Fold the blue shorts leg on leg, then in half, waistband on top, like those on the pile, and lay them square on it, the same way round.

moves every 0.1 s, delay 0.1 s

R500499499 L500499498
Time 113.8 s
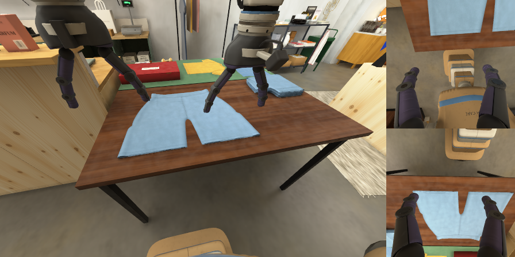C544 R526546318500600500402500483126t500426646i500574647e567478277 L454537311500600500598500517126t500575646i500426647e439478252

B501498500
B504492500
B508484500
B513476500
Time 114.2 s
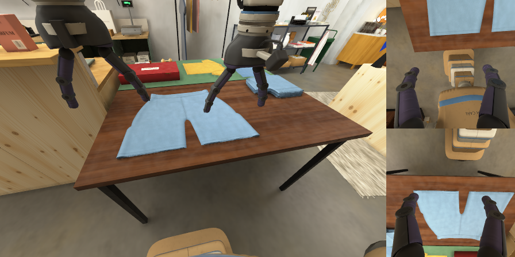C544 R526546318500600500402500483126t500426646i500574647e567478277 L454537311500600500598500517126t500575646i500426647e439478252

B517469500
B520462499
B523456499
B526451500
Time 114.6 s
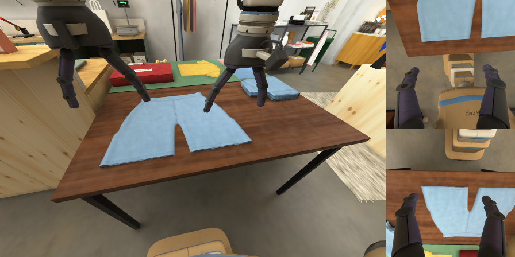C544 R526546318500600500402500483126t500426646i500574647e565478276 L454537311500600500598500517126t500575646i500426647e438478251

B529446500
L501499500 B530443499
B531441499
B532439499
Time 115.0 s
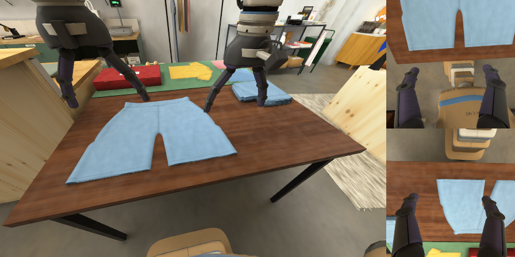C544 R526546318500600500402500483126t500426646i500574647e564478275 L454537311500600500598500517126t500575646i500426647e436478250

B533438499
R501499499 B532441500
B531442500
B529444499
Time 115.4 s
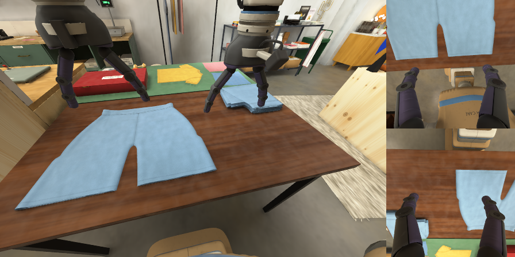C544 R526546318500600500402500483126t500426646i500574647e564478275 L454537311500600500598500517126t500575646i500426647e436478250

B528448499
B525453500
B522458500
B518465500
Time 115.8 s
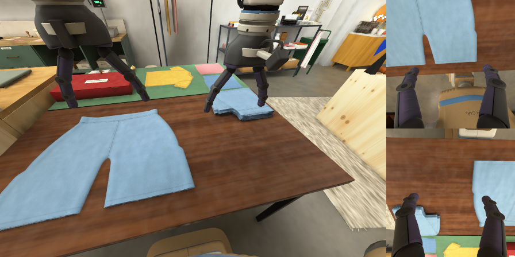C544 R526546318500600500402500483126t500426646i500574647e564478275 L454537311500600500598500517126t500575646i500426647e437478250

B515472499
B511480499
B506488500
hold
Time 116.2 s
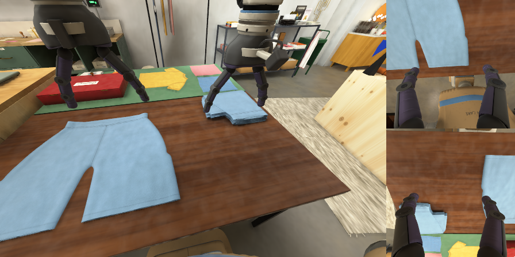C544 R526546318500600500402500483126t500426646i500574647e566478276 L454537310500600500598500517126t500575646i500426647e438478251

hold
hold
hold
hold
